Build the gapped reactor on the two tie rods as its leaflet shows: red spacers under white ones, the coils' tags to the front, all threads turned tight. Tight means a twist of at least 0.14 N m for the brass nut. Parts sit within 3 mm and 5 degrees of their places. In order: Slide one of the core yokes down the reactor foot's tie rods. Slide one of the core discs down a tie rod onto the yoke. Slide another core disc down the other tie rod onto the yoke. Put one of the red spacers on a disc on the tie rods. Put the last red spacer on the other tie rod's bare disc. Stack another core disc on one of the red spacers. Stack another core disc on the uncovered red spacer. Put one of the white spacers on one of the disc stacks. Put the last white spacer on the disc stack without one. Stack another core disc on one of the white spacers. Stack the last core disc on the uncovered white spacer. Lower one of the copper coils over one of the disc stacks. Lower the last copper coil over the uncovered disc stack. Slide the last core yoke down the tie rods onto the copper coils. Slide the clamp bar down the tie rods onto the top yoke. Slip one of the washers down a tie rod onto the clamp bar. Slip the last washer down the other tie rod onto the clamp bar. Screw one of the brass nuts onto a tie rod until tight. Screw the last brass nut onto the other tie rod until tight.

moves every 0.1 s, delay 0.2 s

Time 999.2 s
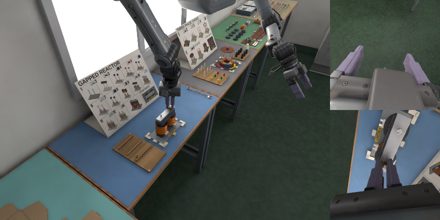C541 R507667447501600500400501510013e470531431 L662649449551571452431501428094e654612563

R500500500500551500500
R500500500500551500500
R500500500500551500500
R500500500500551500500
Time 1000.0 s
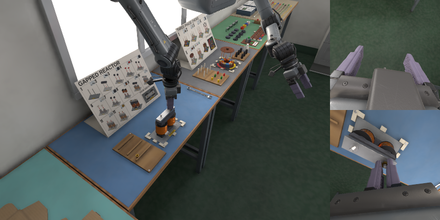C541 R507667447500600500502500600013e469532432 L662649449551571452431501428094e654612563

R500500500500551500500
R500500500500551500500
R500500500500551500500
R500500500500551500500
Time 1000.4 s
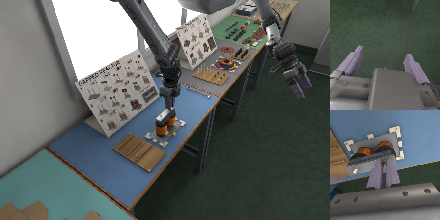C541 R507667447500600500564500577013e468532433 L662649449551571452431501428094e654612563

R500500500500547500510
R500500500500528500507
R500500500500509500500
hold
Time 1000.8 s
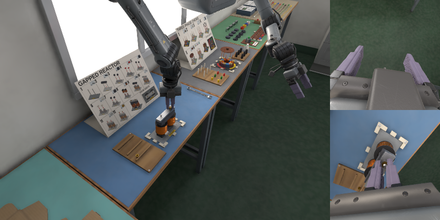C541 R507667447500600500600500501013e468532433 L662649449551571452431501428094e654612563

R500500500500500500500
hold
hold
hold
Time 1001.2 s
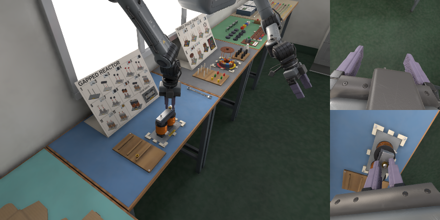C541 R507667447500600500600500493020e467532433 L662649449551571452431501428094e654612563

hold
R500500500500476500500
R500500500500452500500
R500500500500444500500
R500500500500443500500
R500500500500444500500
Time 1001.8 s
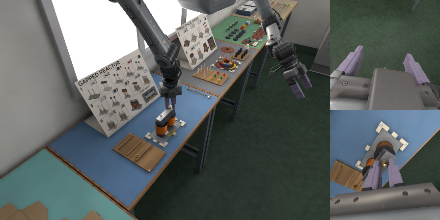C541 R507667447500600500596500529020e468532433 L662649449551571452431501428094e654612563

R500500500500444500500
R500500500500444500500
R500500500500444500500
R500500500500443500500
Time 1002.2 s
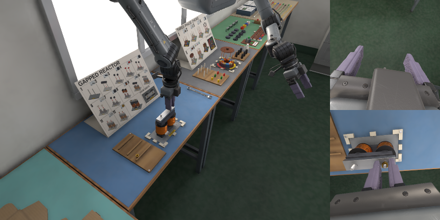C541 R507667447500600500549500587020e468532433 L662649449551571452431501428094e654612563

R500500500500443500500
R500499500500443500500
R500499500500444500500
R500500500500444499500
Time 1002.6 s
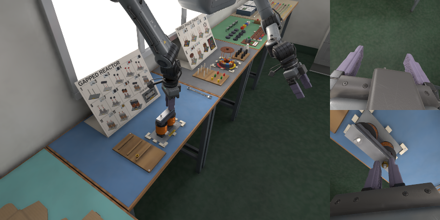C541 R507667447500600500455500589020e469532432 L662649449551571452431501428094e654612563

R500500500500443499500
R500500500500443500500
R500500500500444500500
R500500500500444500500
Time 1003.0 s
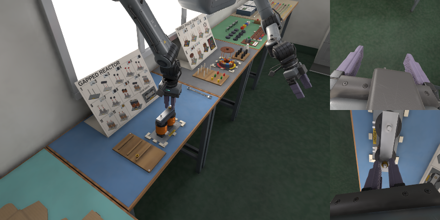C541 R507667447500600501403500523020e470531432 L662649449551571452431501428094e654612563

R500500500500444499500
R500500500500444499500
R500500500500443500500
R500500500500443500500
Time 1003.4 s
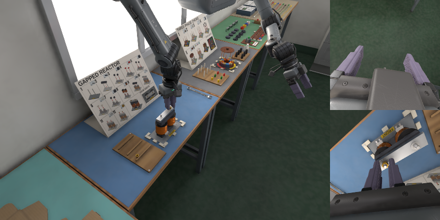C541 R507667447500600501414500449020e471531431 L662649449551571452431501428094e654612563

R500500500500444499500
R500500500500444499500
R500500500500447500490
R500500501500468500500
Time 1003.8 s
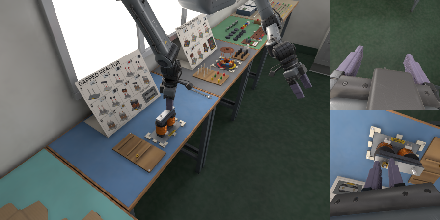C541 R507667447500600501494501400020e471531430 L662649449551571452431501428094e654612563

R500500500500489500500
R500500500
hold
hold
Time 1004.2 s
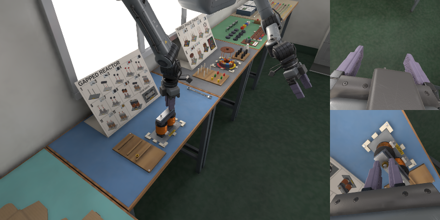C541 R507667447500600501544500410019e472531430 L662649449551571452431501428094e654612563

R501500500500505500500
R501500500500525500500
R501500500500546500500
R501500500500554500500
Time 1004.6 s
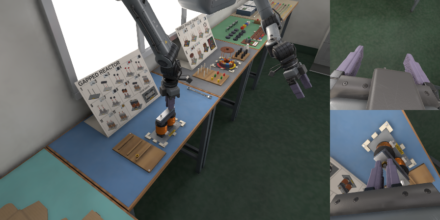C541 R507667447500600501543501410013e472531430 L662649449551571452431500428094e654612563

R500500500500556500500
R501500500500556500500
R500500500500556500500
R500500500499557500500
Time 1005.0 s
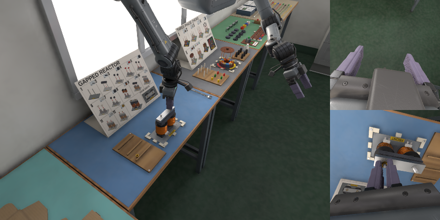C541 R507667447500600501476501403013e471531431 L662649449551571452431500428094e654612563

R500500500500557500500
R500500500500556500500
R500500500500556501500
R500500500500556501500
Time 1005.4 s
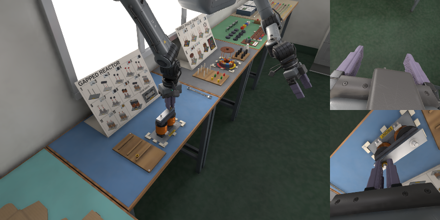C541 R507667447501600500406501467013e470531431 L662649449551571452431500428094e654612563

R500500500500556500500
R500500500500557500500
R500500500500557500500
R500500500500556500500
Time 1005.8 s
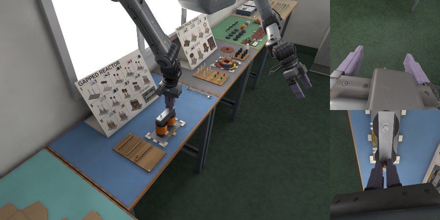C541 R507667447500600500413500550013e469532432 L662649449551571452431501428094e654612563

R500500500501556500500
R500500500501556500500
R500500500500556500500
R500500500500557500500
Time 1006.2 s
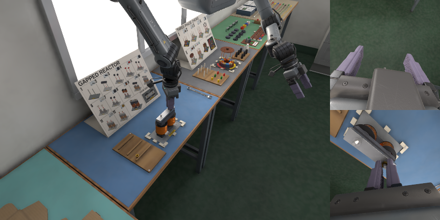C541 R507667447500600500472500596013e469532432 L662649449551571452431501428094e654612563

R500500500500557500500
R500500500500556500500
R500500500501556500500
R500500500501557500500
